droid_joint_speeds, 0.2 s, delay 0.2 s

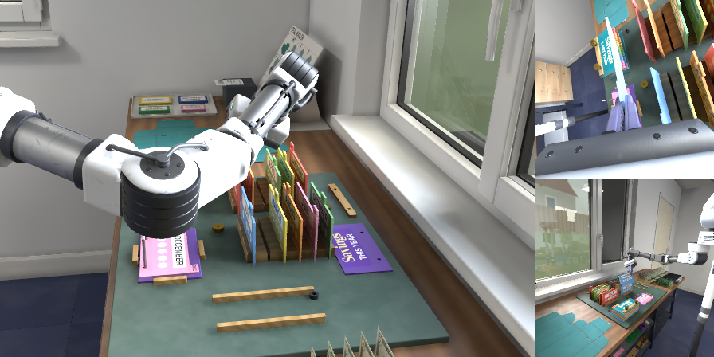R joints 38 75 -79 97 114 -88 -23, 676 200 213, -39 50 -77, 89 0 -45, 3. Torso joints 671. Base. Camera 540 -859 627, 17 90 -40, 98 -18 2

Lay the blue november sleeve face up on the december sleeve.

[0.21, -0.20, -0.20, -0.03, 0.40, -0.26, 0.09, 1.00, -0.006, 0.000, 0.000, 0.00]
